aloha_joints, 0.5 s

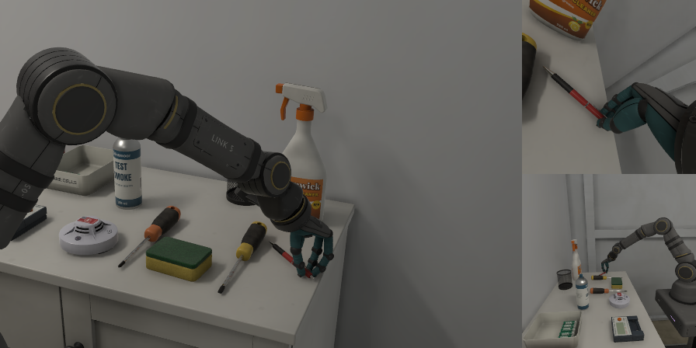R joints 49 28 12 97 -22 21 22, 477 -326 12, -1 2 -100, 73 -68 -2, 6, tips 12 28 105, 18 46 106, 4 47 105. Torso joints 433. Camera -359 -497 517, 89 28 -37, 32 -95 5
[0.847, 0.492, 0.215, 1.688, -0.382, 0.368, 0.380, 0.07, 0.012, 0.028, 0.105, 0.018, 0.046, 0.106, 0.004, 0.047, 0.105, 0.433]

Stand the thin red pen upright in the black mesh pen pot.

[0.858, 0.455, 0.235, 1.674, -0.362, 0.425, 0.360, 0.00, 0.013, 0.040, 0.102, 0.017, 0.040, 0.104, 0.004, 0.045, 0.104, 0.433]
